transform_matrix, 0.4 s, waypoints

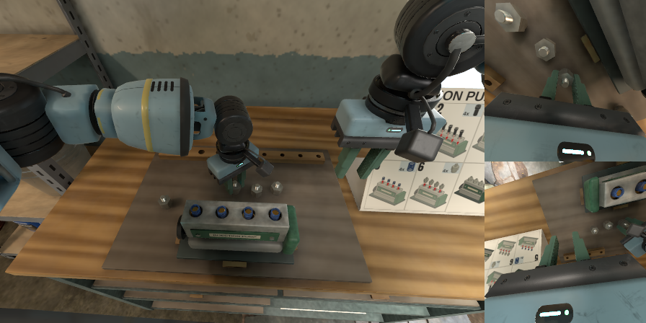R 421 -171 210, 0 0 -100, -1 100 0, 28. L 497 40 39, 0 -1 -100, -64 76 -1, 27. Base. Head 3 48. Camera 195 4 472, 67 4 -74, 6 -100 0
right matrix: -1.000 -0.015 0.000 0.421 -0.015 1.000 -0.003 -0.171 0.000 -0.003 -1.000 0.210; gripper: 0.028
left matrix: -0.764 -0.645 -0.003 0.497 -0.645 0.764 -0.009 0.040 0.008 -0.005 -1.000 0.039; gripper: 0.027
base: 0.000 0.000 0.000
head: 0.055 0.839

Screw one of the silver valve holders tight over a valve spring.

right matrix: -1.000 0.000 0.002 0.421 0.000 1.000 0.003 -0.171 -0.002 0.003 -1.000 0.210
left matrix: -0.705 -0.709 -0.003 0.487 -0.709 0.705 -0.003 0.039 0.005 0.000 -1.000 0.089; gripper: 0.001
